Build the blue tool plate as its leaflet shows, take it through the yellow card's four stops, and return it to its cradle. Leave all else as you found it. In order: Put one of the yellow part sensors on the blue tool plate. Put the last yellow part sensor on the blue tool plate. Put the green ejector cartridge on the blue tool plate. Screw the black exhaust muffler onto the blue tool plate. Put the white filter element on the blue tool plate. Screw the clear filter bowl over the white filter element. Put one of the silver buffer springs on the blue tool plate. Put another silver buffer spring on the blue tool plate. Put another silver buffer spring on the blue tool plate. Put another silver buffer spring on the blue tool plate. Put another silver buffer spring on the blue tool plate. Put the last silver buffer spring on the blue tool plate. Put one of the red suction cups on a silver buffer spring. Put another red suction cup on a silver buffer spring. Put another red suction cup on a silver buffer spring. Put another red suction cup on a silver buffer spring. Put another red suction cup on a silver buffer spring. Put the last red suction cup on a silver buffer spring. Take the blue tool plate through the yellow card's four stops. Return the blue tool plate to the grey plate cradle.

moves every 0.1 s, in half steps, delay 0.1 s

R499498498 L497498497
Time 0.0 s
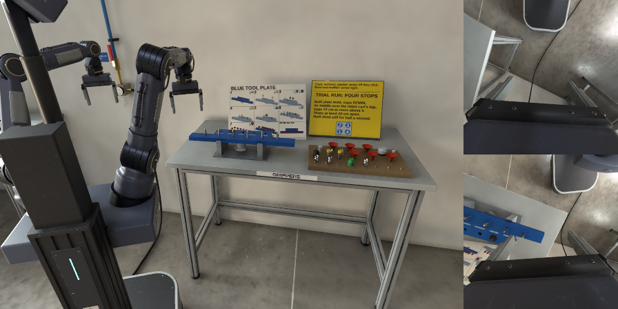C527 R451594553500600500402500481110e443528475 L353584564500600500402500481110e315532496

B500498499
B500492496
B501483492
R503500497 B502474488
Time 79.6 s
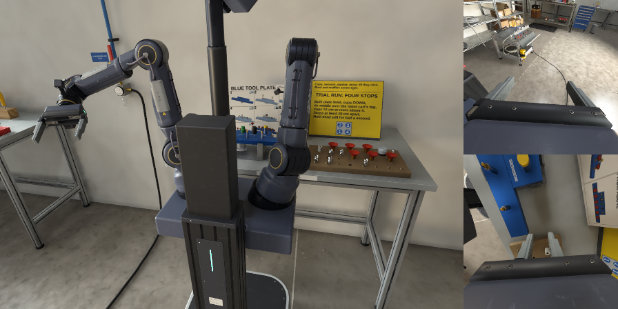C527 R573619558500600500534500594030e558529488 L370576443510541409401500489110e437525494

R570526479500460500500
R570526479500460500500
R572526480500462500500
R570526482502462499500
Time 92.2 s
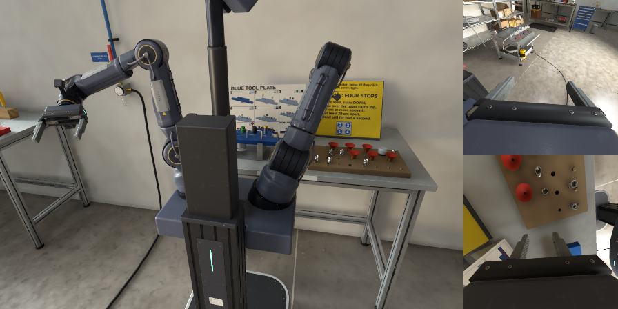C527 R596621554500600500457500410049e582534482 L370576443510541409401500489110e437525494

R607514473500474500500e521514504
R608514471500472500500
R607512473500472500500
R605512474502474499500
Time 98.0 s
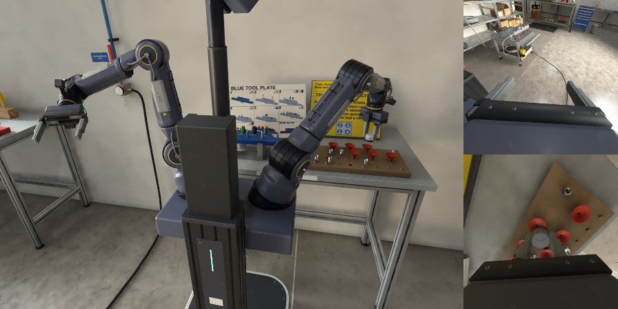C527 R649629541501600500542500409036e602549485 L370576443510541409401500489110e437525494

R394480525501472502500
R391480524498472501500
R392480523498472501500
R392478523500472500500
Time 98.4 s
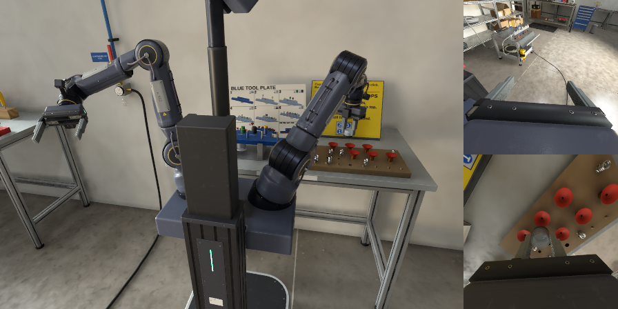C527 R627625546500600500560499420036e594541481 L370576443510541409401500489110e437525494

R392478523500472500500
R391480524501472502500
R394480525500472503500
R394480525500472500500
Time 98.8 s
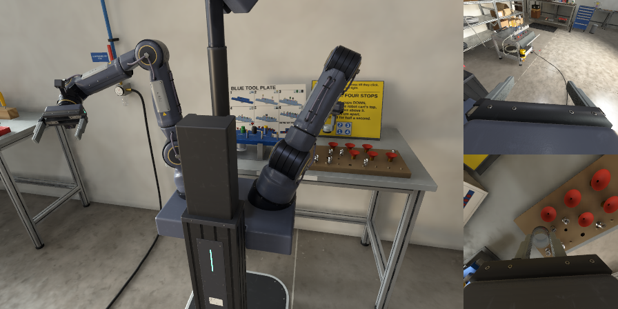C527 R605621552500600500575500434036e589537479 L370576443510541409401500489110e437525494

R395480523500472500500
R394480522500472500500
R392480523498470501500
R394480525500470503500
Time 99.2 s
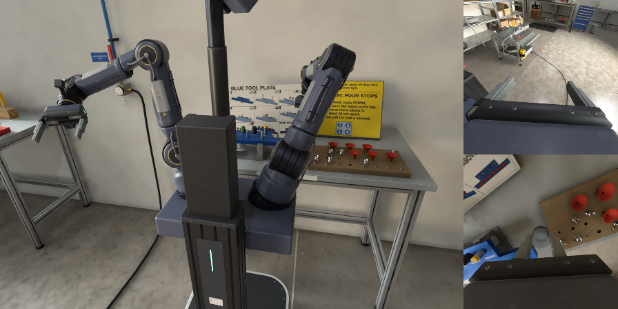C527 R583617557501600500587499451036e585536481 L370576443510541409401500489110e437525494

R394484525501472502500
R391488524501472502500
R394492522500472500500
R395494523500472500500
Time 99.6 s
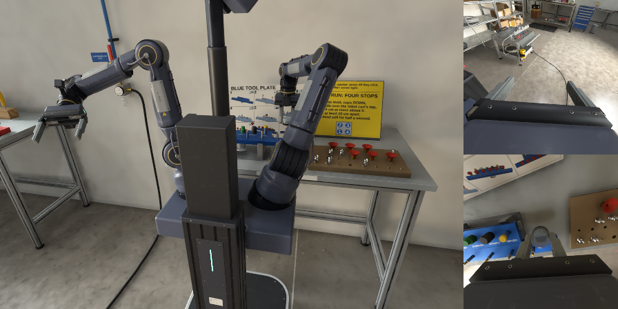C527 R560614562500600500595500470036e581536488 L370576443510541409401500489110e437525494

R395496523500472500500
R391496524501472502500
R391498524501472502500
R392498523501472502500e449514552
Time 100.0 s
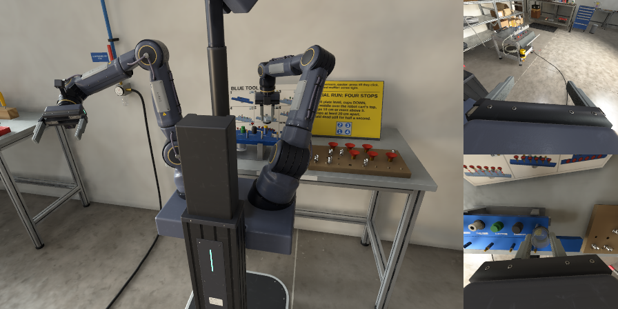C527 R538614568500600500600500490036e575538499 L370576443510541409401500489110e437525494

R394496522500472500500
R394496522500472500500
R392496523501472502500
R397498522501472502500
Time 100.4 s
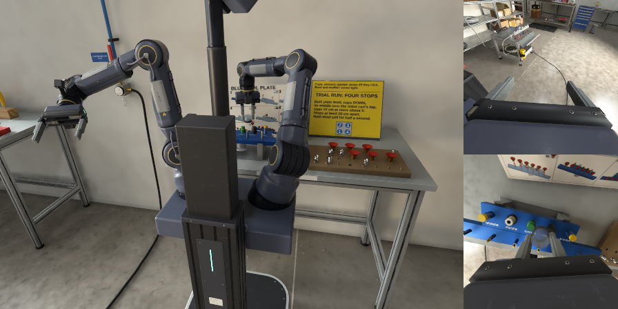C527 R515613573500600499599500510036e563542510 L370576443510541409401500489110e437525494

R414504518501470502500
R439512514500474500500
R467518507500484500500
R488520502
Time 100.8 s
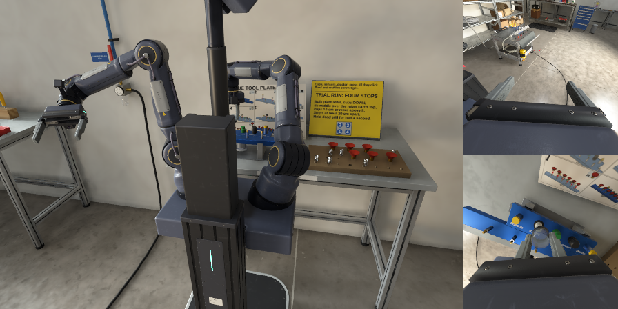C527 R499615577500600499596500529036e552548519 L370576443510541409401500489110e437525494

R502514499501498502500
R505508496
hold
hold
